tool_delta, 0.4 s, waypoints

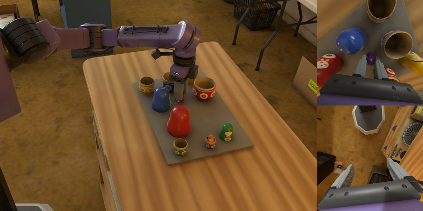R -328 514 403, 0 100 0, 69 0 72, 94. L 100 720 906, 0 100 0, 44 0 90, 24. Base. Camera 768, 3 65 76, 100 -4 0

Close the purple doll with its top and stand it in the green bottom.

R500500500 L441446451500500500477 B500500500
